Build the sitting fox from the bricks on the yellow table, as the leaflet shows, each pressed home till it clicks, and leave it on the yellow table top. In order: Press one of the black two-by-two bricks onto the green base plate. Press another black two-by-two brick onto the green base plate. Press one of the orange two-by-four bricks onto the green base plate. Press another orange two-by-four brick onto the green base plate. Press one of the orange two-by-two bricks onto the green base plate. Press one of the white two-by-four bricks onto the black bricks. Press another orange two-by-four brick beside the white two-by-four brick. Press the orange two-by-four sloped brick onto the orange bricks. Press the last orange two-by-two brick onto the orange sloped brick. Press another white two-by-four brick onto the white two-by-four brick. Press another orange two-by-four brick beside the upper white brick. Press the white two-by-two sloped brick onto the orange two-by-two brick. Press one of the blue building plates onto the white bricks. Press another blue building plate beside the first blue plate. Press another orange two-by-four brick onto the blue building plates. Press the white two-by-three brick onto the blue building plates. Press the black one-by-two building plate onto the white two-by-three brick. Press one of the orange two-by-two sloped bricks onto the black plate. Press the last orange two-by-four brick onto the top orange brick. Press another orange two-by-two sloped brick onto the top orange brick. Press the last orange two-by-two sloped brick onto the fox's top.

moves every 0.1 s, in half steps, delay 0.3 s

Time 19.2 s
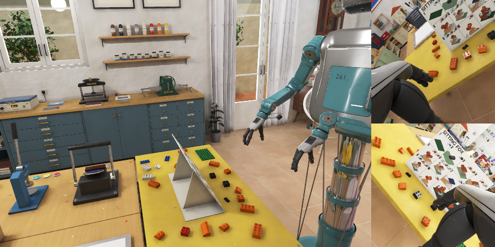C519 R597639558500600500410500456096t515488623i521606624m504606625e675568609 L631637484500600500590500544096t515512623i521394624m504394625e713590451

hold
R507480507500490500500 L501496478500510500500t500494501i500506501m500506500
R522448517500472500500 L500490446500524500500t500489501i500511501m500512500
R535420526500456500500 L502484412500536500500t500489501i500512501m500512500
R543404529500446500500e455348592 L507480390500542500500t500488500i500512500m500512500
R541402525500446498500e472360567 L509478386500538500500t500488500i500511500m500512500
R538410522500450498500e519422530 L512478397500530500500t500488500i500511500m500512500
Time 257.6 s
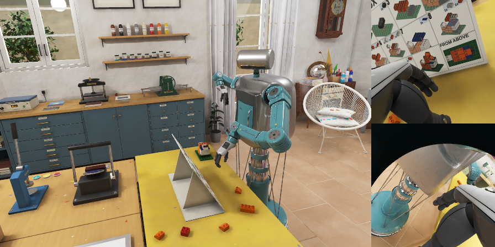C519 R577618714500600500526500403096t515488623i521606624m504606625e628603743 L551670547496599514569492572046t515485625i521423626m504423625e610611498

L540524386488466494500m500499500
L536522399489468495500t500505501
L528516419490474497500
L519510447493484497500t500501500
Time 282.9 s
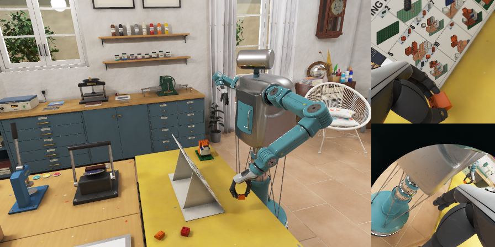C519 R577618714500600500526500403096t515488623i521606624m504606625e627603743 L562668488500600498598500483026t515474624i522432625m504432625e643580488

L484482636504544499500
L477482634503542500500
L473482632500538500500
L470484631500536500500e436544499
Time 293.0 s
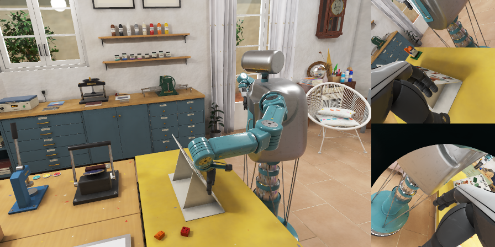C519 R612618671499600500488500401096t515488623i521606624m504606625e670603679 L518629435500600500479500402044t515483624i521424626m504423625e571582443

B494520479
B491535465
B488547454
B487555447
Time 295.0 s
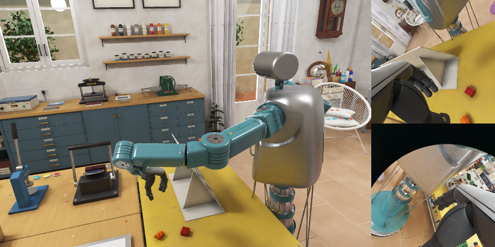C519 R650618610500600500451500413096t515488623i521606624m504606625e706603595 L472629429500600500443500418044t515483624i521424626m504423625e524582416

R498520500e498518498 L500522500e498530502
R498534502e497528495 L500536500e498544502
R500542502e497530491 L498546502e498548502
R500542500e497532491 L498544500e498546500
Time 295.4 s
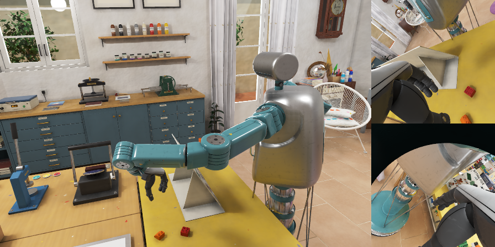C519 R650620610500600500451500413096t515488623i521606624m504606625e706605595 L472631429500600500443500418044t515483624i521424626m504423625e524585416

R500538500e497530493 L500538500e498542498
R500532500e497526495 L500532500e499536496
R500534500e497528495 L500536500e498538498
R500534500e497528495 L500534500500500498500e498536498
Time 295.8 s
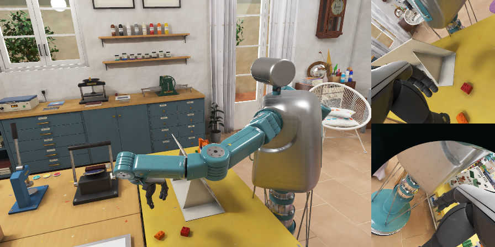C519 R649628610500600500450500413096t515488623i521606624m504606625e706612593 L472640429500600500443500418044t515483624i521424626m504423625e523594416

R500540500498500498500e497532493 L500540500e499542496
R500542500e495534493 L500542500e499546494
R500544500500500500500e494538491 L500544500e501548494
R500546498e494538487 L500546500e501546494
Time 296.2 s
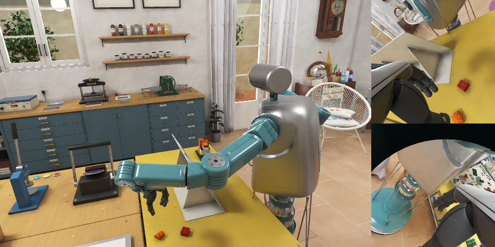C519 R650636610500600500450500413096t515488623i521606624m504606625e705618592 L472647429500600500443500418044t515483624i521424626m504423625e523603415

R500546498e494536487 L500546498e501544494
R500546500e494534487 L500544498e503542492
R500540500e494532487 L502538500e503538492
R502530500e494526491 L502528500e505528493
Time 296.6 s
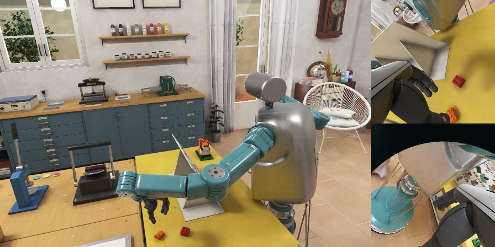C519 R650646610500600500450500413096t515488623i521606624m504606625e704626589 L472657429500600500443500418044t515483624i521424626m504423625e523612414

R502516498 L500512500500500502500e505516495
L500502498e500508498
hold
hold
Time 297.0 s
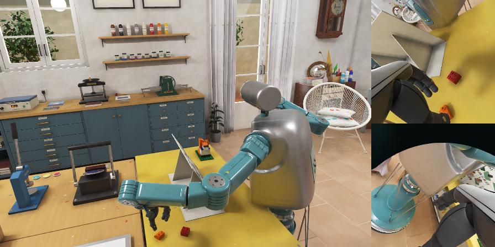C519 R650652610500600500450500413096t515488623i521606624m504606625e703631587 L472663429500600499443500418044t515483624i521424626m504423625e524618412

hold
hold
L494532523500502500500
L486564544502506498500
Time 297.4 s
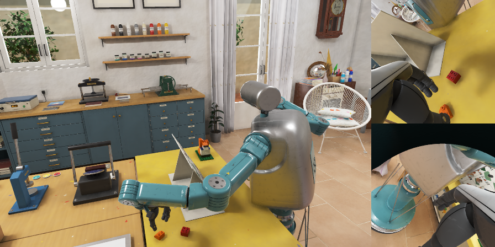C519 R650652610500600500450500413096t515488623i521606624m504606625e703631587 L472663429500600499443499418044t515483624i521424626m504423625e524619412

L485574550502508498500
L486562542500506500500
L493536525
L496514509
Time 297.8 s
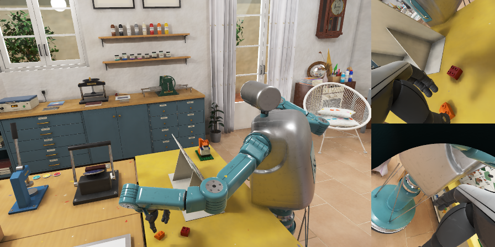C519 R650652610500600500450500413096t515488623i521606624m504606625e703631587 L470673436501600501440501420044t515483624i521424626m504423625e521626416

hold
L500500500
hold
L500510500
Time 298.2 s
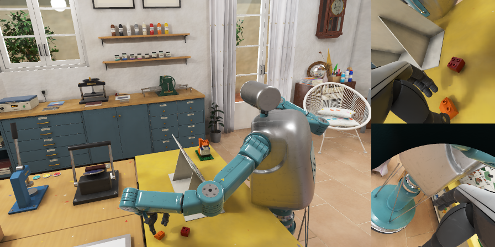C519 R650652610500600500450500413096t515488623i521606624m504606625e703631587 L469678439500600500439500421044t515483624i521424626m504423625e520629418

L498528500
L498540500
L498538500
L500528500t500494500i500505500m500504500
L500514500
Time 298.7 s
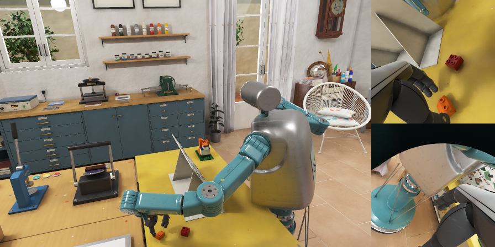C519 R650652610500600500450500413096t515488623i521606624m504606625e703631587 L468682439500600500439500421044t515483624i521424626m504423625e519631419

Li500505500m500504500
Lt500496500i500506500m500504500
Lt500496500i500505500m500504500
Li500506500m500504500
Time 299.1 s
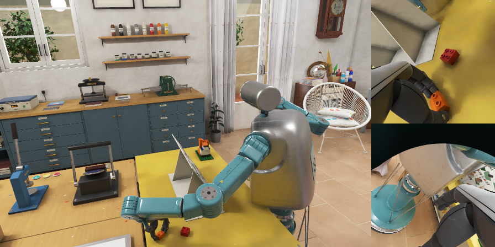C519 R650652610500600500450500413096t515488623i521606624m504606625e703631587 L468686439500600500439500421033t515477624i521430626m504428625e519632420

Lt500501500i500501500m500504500
Lm500504500
L502484502t500498499i500503499m500499500
L501452508t501491498i500507498m500500499
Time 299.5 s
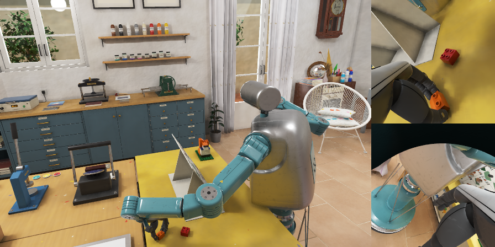C519 R650652610500600500450500413096t515488623i521606624m504606625e703631587 L468686439500600500439500421029t515477625i521433626m504432625e519632420

L501422527500496500500t501485497i500510498m500502499
L503404553500494500500t501484496i500511497m500504498
L503398572500492500500t501485497m500504499
L506394578502490500500e487478506
